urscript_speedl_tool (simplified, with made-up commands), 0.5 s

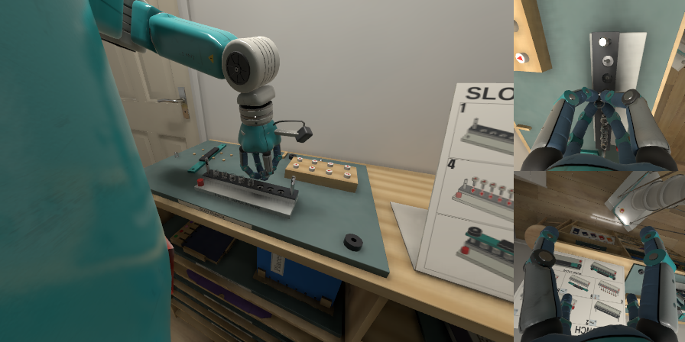R 348 -49 -52, 0 100 0, -57 0 82, 126, tips 0 -73 123, 72 0 123, 0 72 123, -72 0 123. L 13 189 345, 10 98 17, 35 12 -93, 10, tips 0 11 122, 11 0 122, 0 -12 122, -12 0 122. Base. Head 55 28. Camera 269, 0 47 88, 100 0 0

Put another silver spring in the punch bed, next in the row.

right: speedl(in_tool([0.000, 0.000, 0.000, 0.00, 0.00, 0.00]), a=5)
right: rq_move(0)
right: set_thumb([0.000, 0.000, 0.000])
right: set_index([0.000, 0.000, 0.000])
right: set_middle([0.000, 0.000, 0.000])
right: set_ring([0.000, 0.000, 0.000])
left: speedl(in_tool([-0.013, 0.004, 0.008, 0.00, 0.00, 0.00]), a=5)
left: rq_move(255)
left: set_thumb([0.000, 0.000, 0.000])
left: set_index([0.000, 0.000, 0.000])
left: set_middle([0.000, 0.000, 0.000])
left: set_ring([0.000, 0.000, 0.000])
set_base([0.000, 0.000, 0.000])
set_head([0.00, 0.00])
